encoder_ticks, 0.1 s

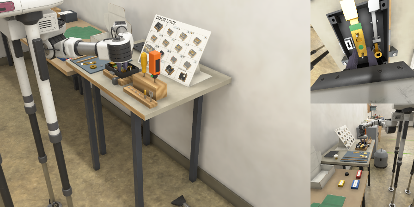R joints 71 96 -90 133 -85 86 -28, 585 -22 937, -1 0 -100, 100 1 -1, 27. Torso joints 662. Base. Camera -283 -1424 1691, 53 68 -51, 79 -62 0
2852,3143,1029,3567,1086,3030,1733,27,662,0,0,2048

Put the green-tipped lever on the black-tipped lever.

2852,3143,1030,3567,1086,3030,1733,42,662,0,0,2048
